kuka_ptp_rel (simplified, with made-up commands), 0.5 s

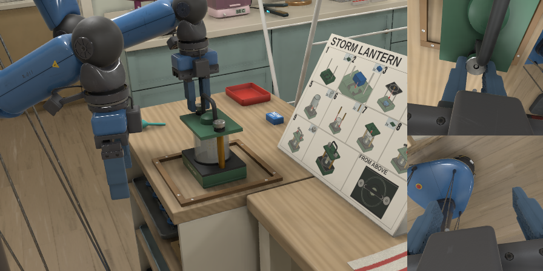R joints 27 -13 128 0 -114 -27, 312 -334 160, 1 0 -100, 0 -100 0, 94. L joints -28 15 93 0 -108 -45, 470 11 144, 0 1 -100, -96 -29 0, 24. Torso joints 841. Base. Camera 404 -1068 539, 6 91 -40, 99 -10 -8

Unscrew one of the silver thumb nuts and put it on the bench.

R: PTP_REL {A1 -0.10, A2 -0.05, A3 0.08, A4 -0.03, A5 -0.01, A6 0.08}
L: PTP_REL {A1 -0.69, A2 -0.38, A3 0.58, A4 0.07, A5 -0.31, A6 44.74}
L: GRIP(34.7)
